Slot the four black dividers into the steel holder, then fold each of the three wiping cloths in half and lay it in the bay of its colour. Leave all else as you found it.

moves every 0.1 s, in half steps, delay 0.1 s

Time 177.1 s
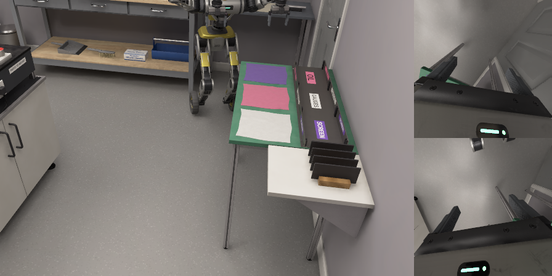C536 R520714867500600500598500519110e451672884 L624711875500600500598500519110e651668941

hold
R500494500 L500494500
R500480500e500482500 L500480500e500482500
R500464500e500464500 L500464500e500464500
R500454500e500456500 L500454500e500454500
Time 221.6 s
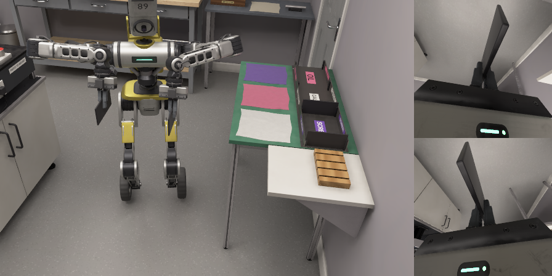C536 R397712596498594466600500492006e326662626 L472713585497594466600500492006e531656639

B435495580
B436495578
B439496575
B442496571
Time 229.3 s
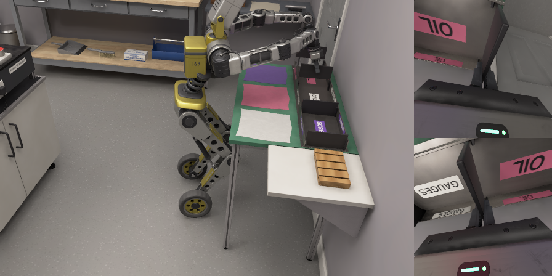C536 R661725729534594495514500599006e594675678 L670726799534594495514500599006e580677803

R500510500 L500510500e500498500
R500510500500500500500 L498508499
R500510500 L500510500
R502510501 L502512501
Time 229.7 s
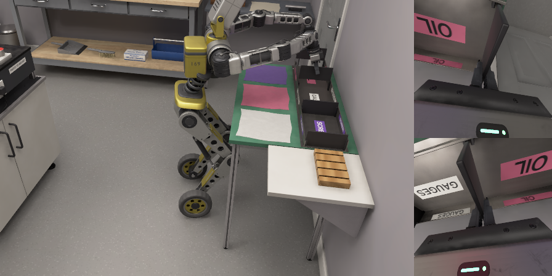C536 R661728729535594495514500599006e594677678 L671728799534594495514500599006e580678803

R502510499 L502510501
R502510499 L502510499
R502510499 L502510499
R502510501 L502510501
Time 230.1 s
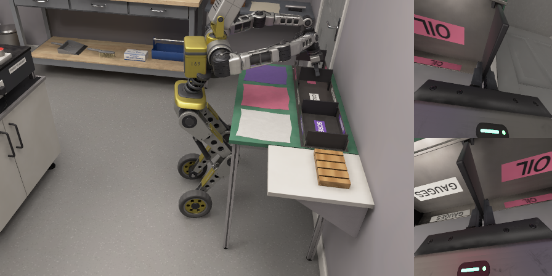C536 R662730729534594495514500599006e594678678 L671731799534594495514500599006e580679802

R500508500 L500510500
R500508500 L500510500
R500510500 L500508500
R499510502 L500508500
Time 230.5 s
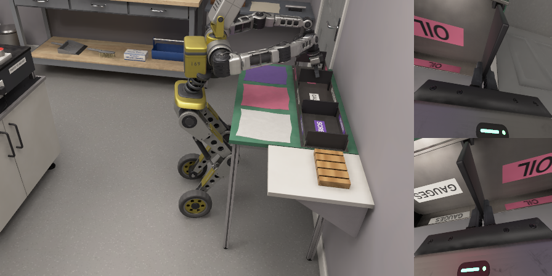C536 R662732729534594495514500599006e594679678 L671733799534594495514500599006e581680802

R500508500 L498508499
R500504500
L500502500
R498500499 L500500500
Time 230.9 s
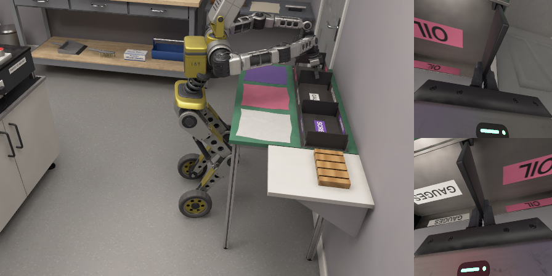C536 R662734729534594495514500599006e595680678 L671735799534594495514500599006e580681803

hold
hold
hold
hold
R500508500 L500506500
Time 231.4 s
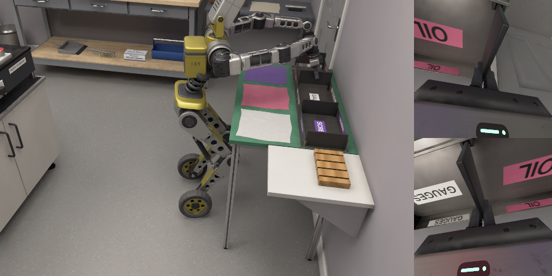C536 R662734729534594495514500599006e595680678 L671735799534594495514500599006e581681803

R500516500 L500516500
R500522500 L498524499
R498522501 L498524499
R498522501 L500520500
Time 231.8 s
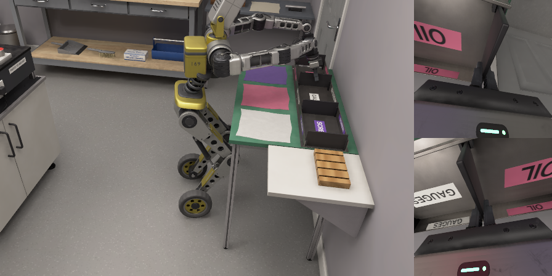C536 R662738729534594495514500599006e595682678 L671739799534594495514500599006e581683803

R500518500500500500526 L500518500500500500526
R500510500
hold
hold
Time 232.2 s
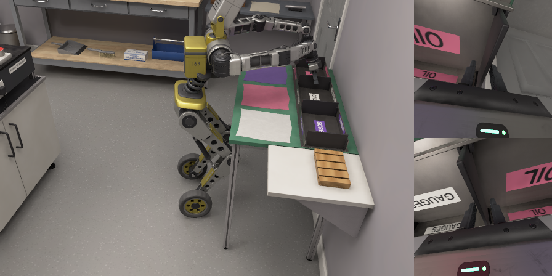C536 R661741729534594495514500599032e595683678 L671742799534594495514500599032e581685803

hold
hold
hold
R500478500 L500480500
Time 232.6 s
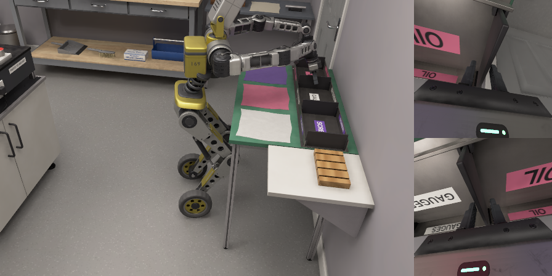C536 R661741729534594495514500599032e595683678 L671742799534594495514500599032e581685803

R500454500 L500454500
R495426497500502500500 L495426497502502501500e494458500
R486414490502508501503 L485414488502508501503e489448510
R463430476505522503500 L462430465503522503500
